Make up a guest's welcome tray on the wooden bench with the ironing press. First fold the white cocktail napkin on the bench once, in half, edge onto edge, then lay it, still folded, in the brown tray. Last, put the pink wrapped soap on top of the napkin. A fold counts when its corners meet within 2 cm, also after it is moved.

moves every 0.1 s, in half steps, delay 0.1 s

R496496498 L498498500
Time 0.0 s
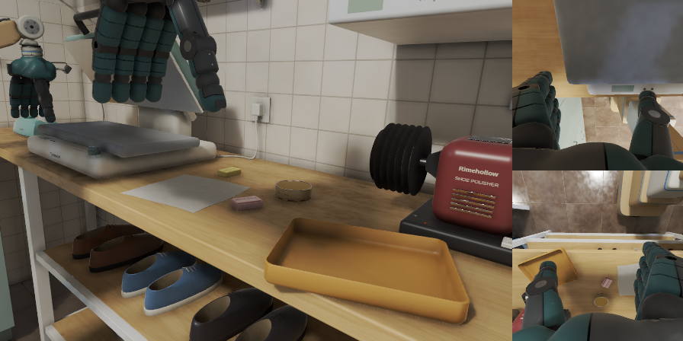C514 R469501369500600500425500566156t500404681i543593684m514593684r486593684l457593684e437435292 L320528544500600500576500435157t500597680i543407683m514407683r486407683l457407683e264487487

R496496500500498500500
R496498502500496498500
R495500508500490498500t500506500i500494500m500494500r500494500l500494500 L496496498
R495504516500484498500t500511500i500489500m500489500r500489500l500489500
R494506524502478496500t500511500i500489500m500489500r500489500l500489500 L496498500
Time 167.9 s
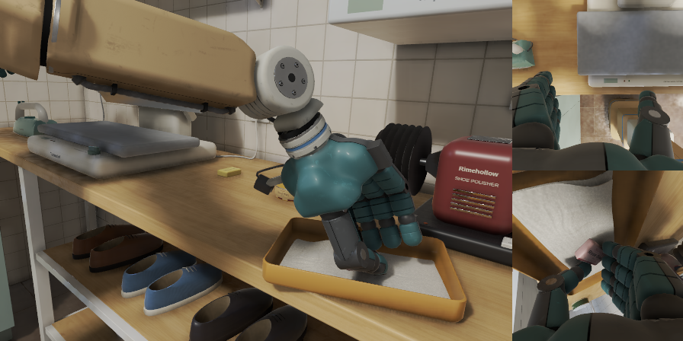C514 R544551358559580514540457581018t500474681i543518684m514518684r486518684l457518684e431479315 L312494530527591531576500434157t500597680i543407683m514407683r486407683l457407683e216445487

Rm500494499r500494499l500494499
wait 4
Rt500504498i500498499m500498499r500498499l500498499
Rt500509497i500496499m500496499r500496499l500496499
Rt500514495i500494498m500494498r500494498l500494498
Rt500515495i500493498m500493498r500493498l500493498
Ri500493497m500493497
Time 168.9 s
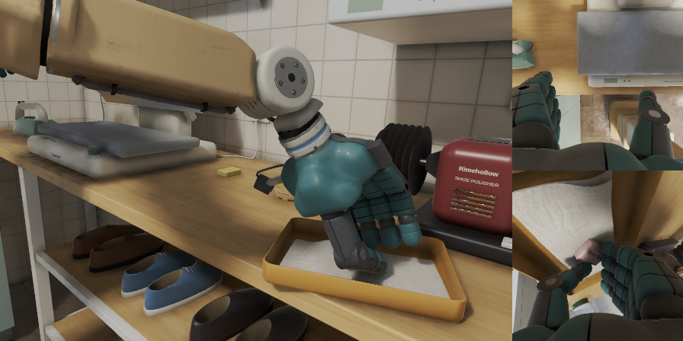C514 R544551358559580514540456581016t500476680i543518684m514518684r486518684l457518684e431479315 L312494530527591531576500434157t500597680i543407683m514407683r486407683l457407683e216445487

Ri500492497m500492497
Ri500493497
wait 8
R496496496
R496490496
R498478498
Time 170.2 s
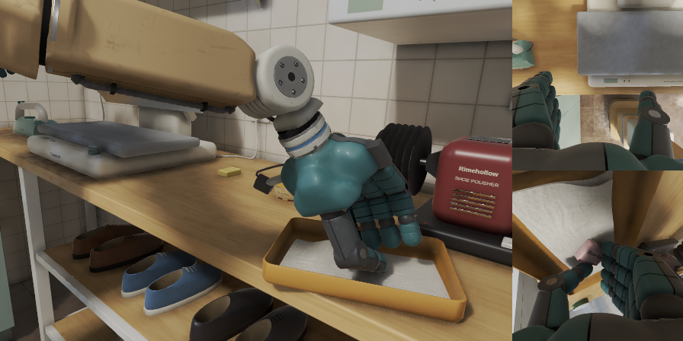C514 R543551358559580514540457581015t500477680i543518684m514518684r486518684l457518684e431479315 L312494530527591531576500434157t500597680i543407683m514407683r486407683l457407683e216445487

R498468502
R490468505t500510497i500494498m500493498r500494498l500494498
R479476508500498500500t500508498i500495498m500494498r500495498l500495498
R467484515
R458490521500496500500
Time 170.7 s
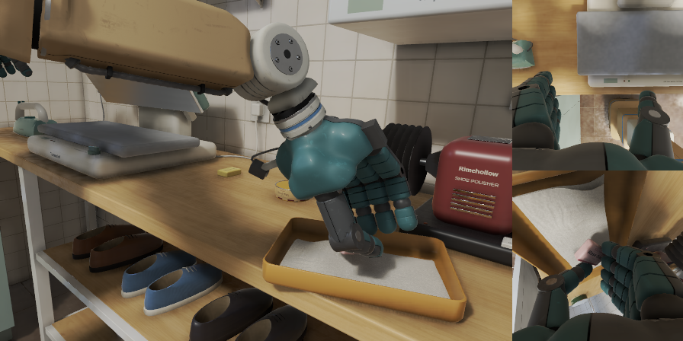C514 R540545360559580514539457581016t500476680i543517684m514517684r486517684l457517684e429477310 L312494530527591531576500434157t500597680i543407683m514407683r486407683l457407683e216445487

R454494524t500509497
R456494523500496500500t500510496i500494498m500495498
R465496517t500509497i500495498
R477496512t500510496
R488498505t500509497
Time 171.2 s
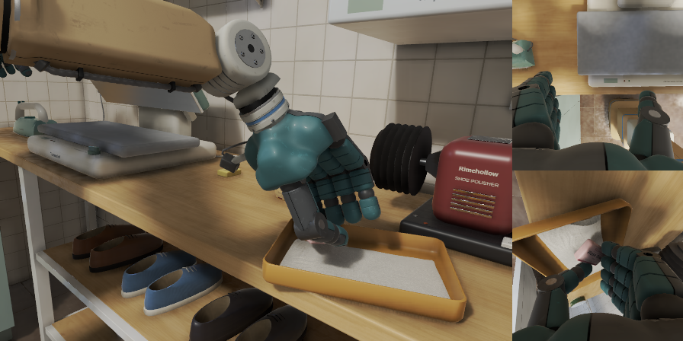C514 R530545365558580515537457583015t500476680i543517684m514517684r486517684l457517684e425479306 L312494530527591531576500434157t500597680i543407683m514407683r486407683l457407683e216445487

hold
R498496500
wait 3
R496498500
R494502502
R492506503
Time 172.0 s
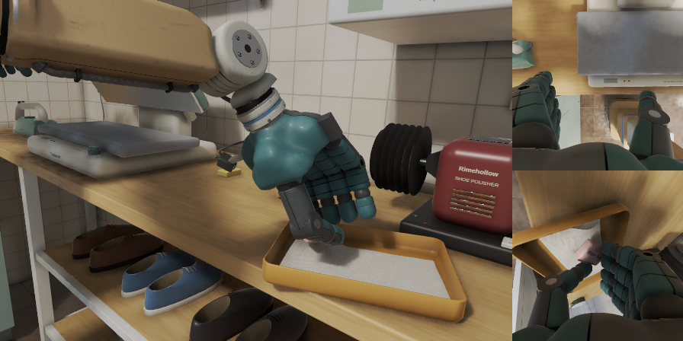C514 R530545365558580515537457583015t500476680i543517684m514517684r486517684l457517684e425479306 L312494530527591531576500434157t500597680i543407683m514407683r486407683l457407683e216445487

R494510504
R496512502
R496512500
R496512500
R496510500
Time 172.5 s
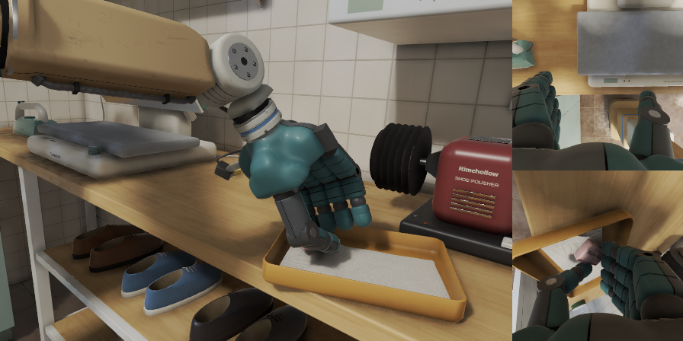C514 R529549366558580515537458583015t500476680i543517684m514517684r486517684l457517684e424482308 L312494530527591531576500434157t500597680i543407683m514407683r486407683l457407683e216445487

R498504500
R498502498
hold
hold
hold
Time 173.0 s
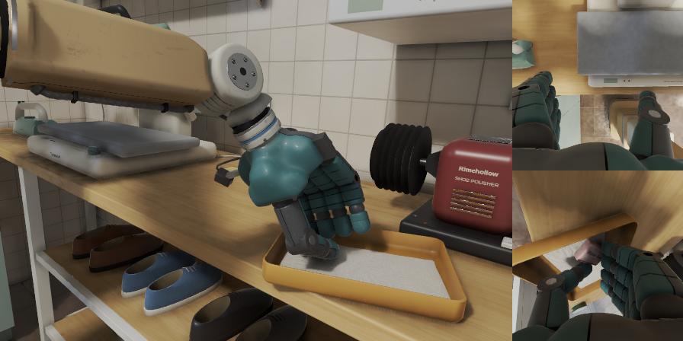C514 R529551366558580515537457582015t500476680i543517684m514517684r486517684l457517684e423483309 L312494530527591531576500434157t500597680i543407683m514407683r486407683l457407683e216445487

hold
Rt500507498i500496499m500496499r500497499l500497499
Rt500502500i500499500m500499500r500499500l500499500
Rt500499500i500501500m500501500r500501500l500501500
Rt500499500i500501500m500501500r500501500l500501500
Rt500499500i500502500m500502500r500502500l500502500
Rt500498500i500502500m500502500r500502500l500502500
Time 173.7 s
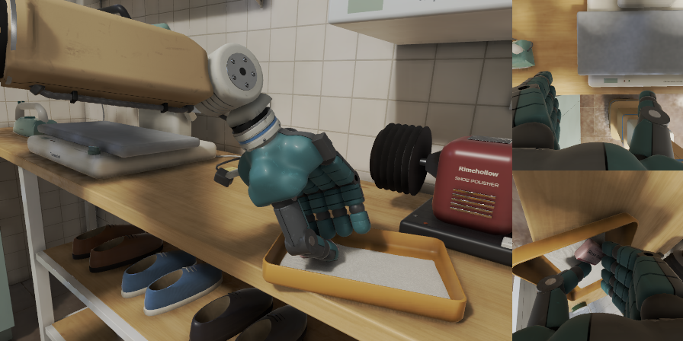C514 R529551366558580515537457583020t500473681i543519684m514519684r486519684l457519684e423483309 L312494530527591531576500434157t500597680i543407683m514407683r486407683l457407683e216446487

Rt500495499i500507499m500507499r500506499l500506499
Rt500495499i500508499m500508499r500506499l500506499
hold
Rt500499500i500502500m500502500r500502500l500502500
Rt500501500
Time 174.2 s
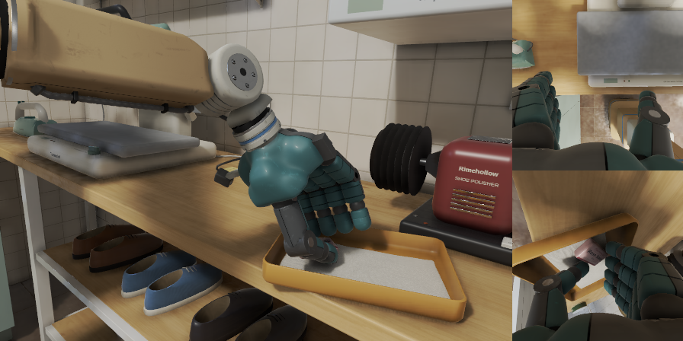C514 R529551366558580515537457583030t500470680i543526683m514526683r486526683l457526683e423483309 L312494530527591531576500434157t500597680i543407683m514407683r486407683l457407683e216445487

R498494500
hold
R498492500t500501500
R498492498
R498484498500498500500
R496474500
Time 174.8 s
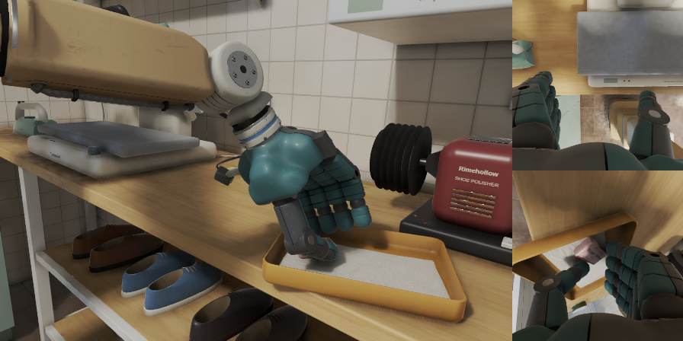C514 R529550366558580515537458583030t500471680i543526683m514526683r486526683l457526683e423483309 L312494530527591531576500434157t500597680i543407683m514407683r486407683l457407683e216445487

R496462502500496500500
R494456504500492500500t500496500i500504500m500504500r500504500l500504500
R485452513500486498500t500491500i500509500m500509500r500509500l500509500
R472450522500480498500t500490500i500509500m500509500r500509500l500509500
R461444533500474496500
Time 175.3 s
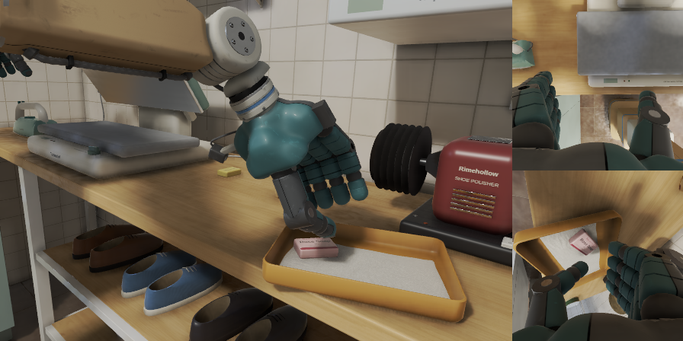C514 R527540368557580520530457586040t500466680i543532683m514532683r486532683l457532683e425477303 L312494530527591531576500434157t500597680i543407683m514407683r486407683l457407683e216445487

R455438541500468496500i500503500m500503500r500503500l500503500
R453438542500466496500
R455440541500468496500
R457442541500468496500
R459446541500468498500
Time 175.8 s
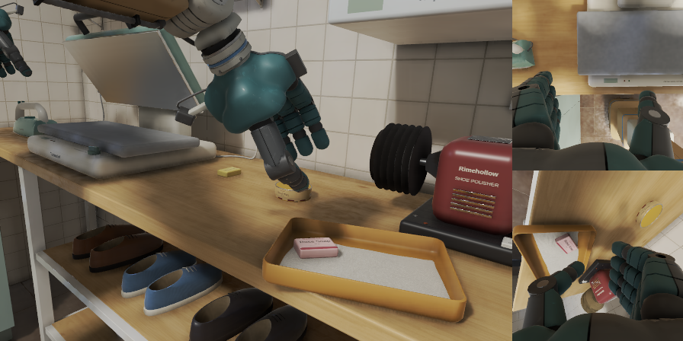C514 R515525379552577535502457590050t500461680i543536683m514536683r486536683l457536683e425468294 L312494530527591531576500434157t500597680i543407683m514407683r486407683l457407683e216446487

R470458530502476498500
R481472517502486498500
R489486507500494500500
hold
hold
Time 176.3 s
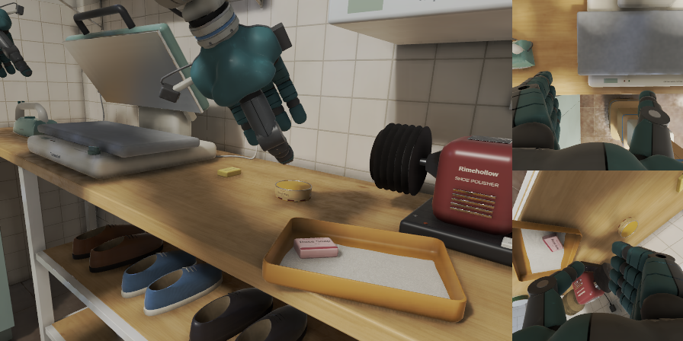C514 R509518386547577543488457590050t500460680i543536683m514536683r486536683l457536683e427460291 L312494530527591531576500434157t500597680i543407683m514407683r486407683l457407683e216446487

hold
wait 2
R498494498
R500494498
hold
hold
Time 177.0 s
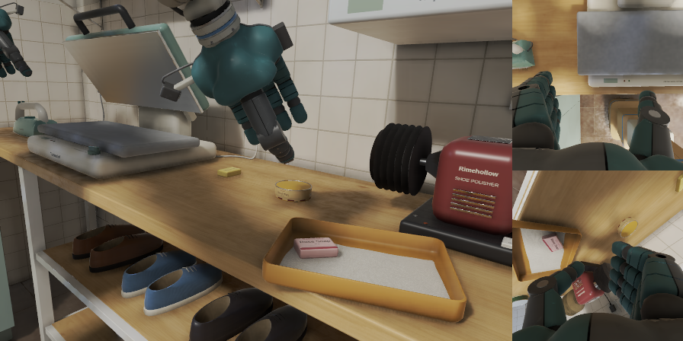C514 R510518385547577543488457590050t500460680i543536683m514536683r486536683l457536683e428460291 L312494530527591531576500434157t500597680i543407683m514407683r486407683l457407683e216446487

hold
hold
hold
hold
hold
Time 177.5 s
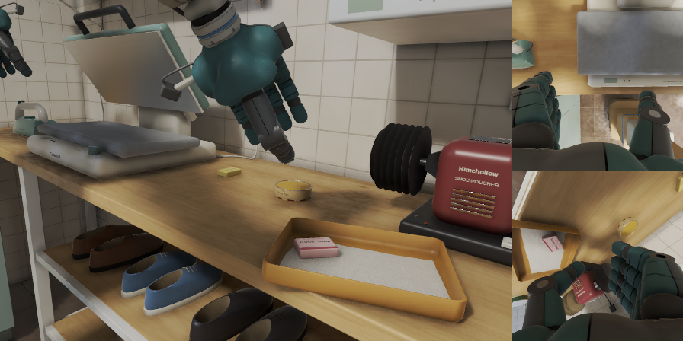C514 R510518385547577543488457590050t500460680i543536683m514536683r486536683l457536683e428460291 L312494530527591531576500434157t500597680i543407683m514407683r486407683l457407683e216446487

hold
hold
hold
hold
hold
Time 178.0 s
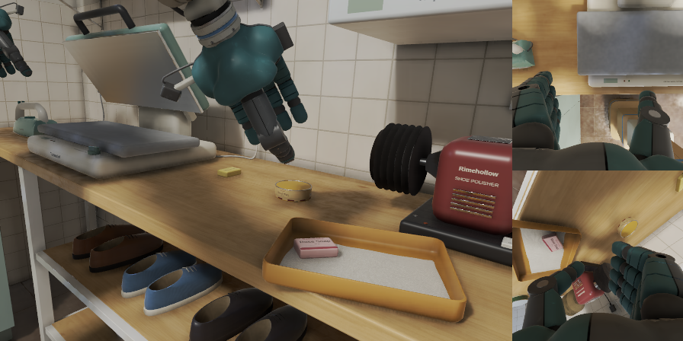C514 R510518385547577543488457590050t500460680i543536683m514536683r486536683l457536683e428460291 L312494530527591531576500434157t500597680i543407683m514407683r486407683l457407683e216446487

done
